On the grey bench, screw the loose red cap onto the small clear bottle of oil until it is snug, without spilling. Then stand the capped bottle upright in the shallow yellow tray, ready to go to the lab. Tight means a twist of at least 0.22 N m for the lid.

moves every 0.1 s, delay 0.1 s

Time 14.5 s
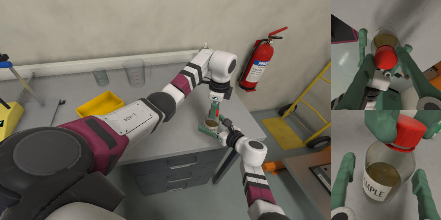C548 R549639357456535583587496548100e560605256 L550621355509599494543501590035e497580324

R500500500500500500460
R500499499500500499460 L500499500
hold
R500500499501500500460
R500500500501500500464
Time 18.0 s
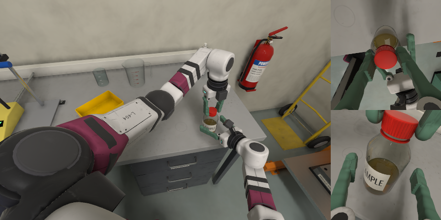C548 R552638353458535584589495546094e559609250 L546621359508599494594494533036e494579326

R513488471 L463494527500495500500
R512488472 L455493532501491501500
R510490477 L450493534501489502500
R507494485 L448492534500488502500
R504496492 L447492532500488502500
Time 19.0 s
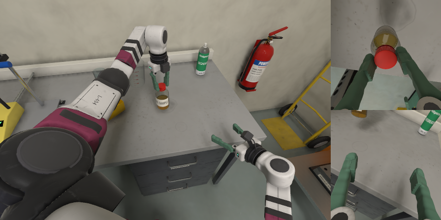C548 R559632339458535584588495546094e561617237 L489613389505600497574498567036e460569338

L439492506501488502500
L439492502501489502500
L438492498500489502500
L439493494500488502500
L439493492501488502500
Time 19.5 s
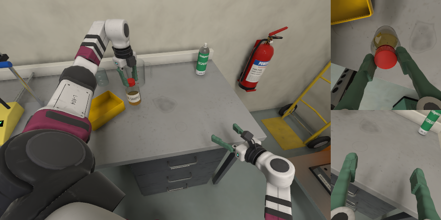C548 R559632339458535584588495546094e561617237 L455609389503600499557499582036e437566333

L439494490501488502500
L442496489500489501500
L447499488500491501500
L457502490500493501500
L473506493500497501500
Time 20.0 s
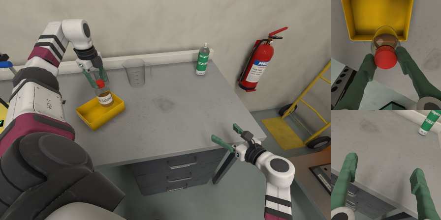C548 R559632339458535584588495546094e561617237 L424608384501600500541499591036e420561325

L487507496
hold
L500500500
hold
hold
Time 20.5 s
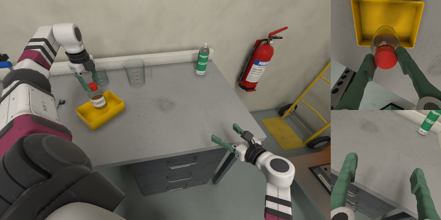C548 R559632339458535584588495546094e561617237 L421610383500600500541500591036e418562323

hold
L500499499
hold
hold
L501509500
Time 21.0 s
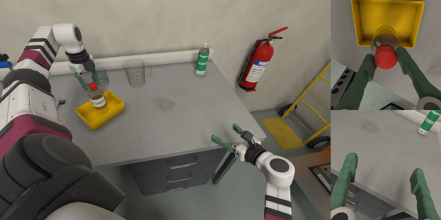C548 R559632339458535584588495546094e561617237 L421610383500600500541500591036e418562323

L501520501
L501527502
L501529502
L501526501501501501500
L501520500
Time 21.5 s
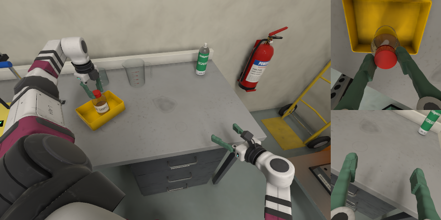C548 R559632339458535584588495546094e561617237 L421624383500600500541500591036e420568323

L500513499500500500500
L500508499
hold
hold
hold
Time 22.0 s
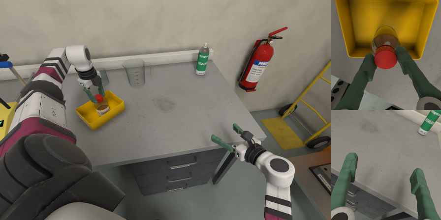C548 R559632339458535584588495546094e561617237 L421629384500600500541500591036e421570324

L500501500500500500528
hold
hold
hold
hold
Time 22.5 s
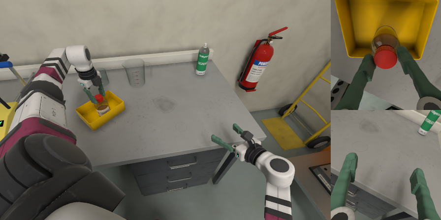C548 R559632339458535584588495546094e561617237 L421629384500600500541500591047e421570324

hold
hold
hold
L500492500
L500478500
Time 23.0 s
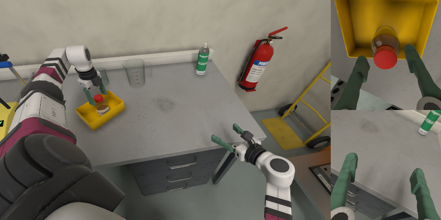C548 R559632339458535584588495546094e561617237 L421628384500600500541500591064e421570324

L500464500
L500454499
L500456499
L500468499
L500482500
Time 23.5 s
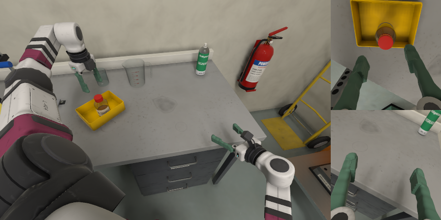C548 R559632339458534584588495546094e561617238 L421607384500600501541499591064e418560325

hold
hold
hold
hold
L501499499
hold
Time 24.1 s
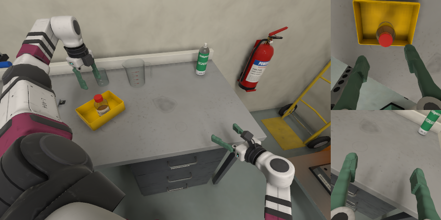C548 R559632339458535584588495546094e561617237 L421605384500600500541500591064e419559325

hold
hold
hold
hold
hold
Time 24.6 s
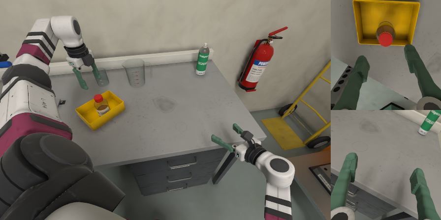C548 R559632339458535584588495546094e561617237 L421605383500600500541500591064e419559325

hold
L500500500
hold
hold
hold
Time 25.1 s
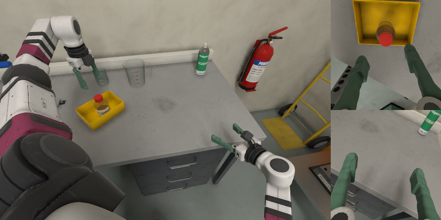C548 R559632339458535584588495546094e561617237 L421605383500600500541500591064e419559325

done
